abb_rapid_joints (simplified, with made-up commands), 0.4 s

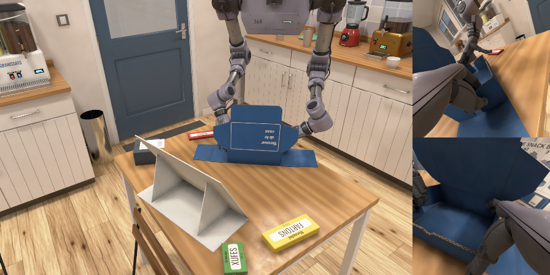R joints -34 -8 111 30 -50 -21, 240 -125 58, -11 41 -90, 98 17 -4, 96, tips 15 -37 107, 29 132 104, 5 133 106, -19 132 102, -45 125 81. L joints -23 -2 102 55 -79 -89, 215 87 47, -4 -32 -95, -19 93 -31, 0, tips 15 -40 124, 21 -53 125, 5 -53 124, -11 -52 122, -29 -50 110. Torso joints 643. Base. Camera 1444 123 810, -82 -27 -51, -29 96 -4
T_ROB_R: MoveAbsJ [-33.7,-7.9,111.3,29.6,-50.5,-20.7], v10, fine, tool0;
T_ROB_R: g_MoveTo 96.0;
T_ROB_R: Set_thumb [15.3,-37.2,106.9];
T_ROB_R: Set_index [29.0,132.3,104.5];
T_ROB_R: Set_middle [5.0,133.2,106.0];
T_ROB_R: Set_ring [-18.9,132.4,102.4];
T_ROB_R: Set_little [-45.0,125.3,81.3];
T_ROB_L: MoveAbsJ [-23.5,-1.5,102.4,54.9,-79.4,-89.1], v10, fine, tool0;
T_ROB_L: g_MoveTo 0.0;
T_ROB_L: Set_thumb [15.1,-39.9,123.8];
T_ROB_L: Set_index [21.0,-53.2,124.9];
T_ROB_L: Set_middle [5.0,-53.2,124.4];
T_ROB_L: Set_ring [-11.2,-51.8,122.2];
T_ROB_L: Set_little [-28.8,-50.5,109.5];
Set_torso [643.1];
Set_base [0.0,0.0,0.0];

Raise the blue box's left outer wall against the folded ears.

T_ROB_R: MoveAbsJ [-34.3,-6.9,110.5,32.8,-47.7,-23.0], v40, fine, tool0;
T_ROB_R: Set_thumb [15.4,-37.5,106.6];
T_ROB_R: Set_index [28.8,132.5,104.4];
T_ROB_R: Set_middle [5.0,132.8,105.4];
T_ROB_R: Set_ring [-19.0,132.3,102.1];
T_ROB_R: Set_little [-45.1,125.5,81.5];
T_ROB_L: MoveAbsJ [-23.7,-1.5,102.4,55.0,-79.1,-89.4], v10, fine, tool0;
T_ROB_L: Set_thumb [16.0,-52.8,118.8];
T_ROB_L: Set_index [20.0,-44.6,121.5];
T_ROB_L: Set_middle [5.0,-49.3,122.5];
T_ROB_L: Set_ring [-11.2,-48.1,120.5];
T_ROB_L: Set_little [-29.2,-50.3,109.6];
Set_base [0.1,-0.1,0.0];
